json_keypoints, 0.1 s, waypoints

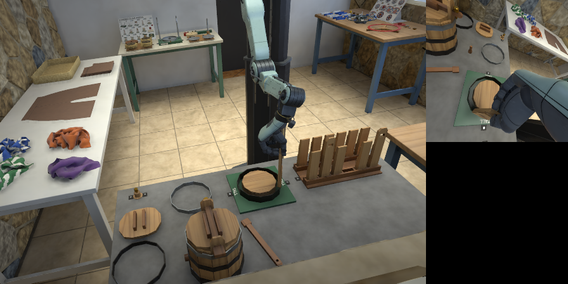R 503 356 199, -10 27 -96, 31 -90 -29, 4, tips 10 25 148, 27 47 131, 7 50 129, -13 48 80. Base. Camera 1407 756 935, -65 -52 -56, -58 81 -8
{"arm": {"points": [514.7, 323.1, 313.7, 499.6, 366.5, 202.2, 506.9, 345.2, 195.4], "thumb": [10.4, 25.4, 148.3], "index": [26.6, 46.6, 131.0], "middle": [6.8, 49.5, 129.0], "ring": [-13.3, 48.3, 79.6]}, "base": [0.0, 0.0, 0.000]}

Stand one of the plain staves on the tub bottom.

{"arm": {"points": [515.1, 318.6, 313.5, 502.5, 360.0, 201.1, 508.2, 341.7, 195.5], "thumb": [13.0, 55.0, 141.1], "index": [26.5, 39.1, 125.6], "middle": [7.8, 41.7, 123.5], "ring": [-13.0, 48.0, 79.7]}, "base": [-0.4, 0.0, 0.000]}
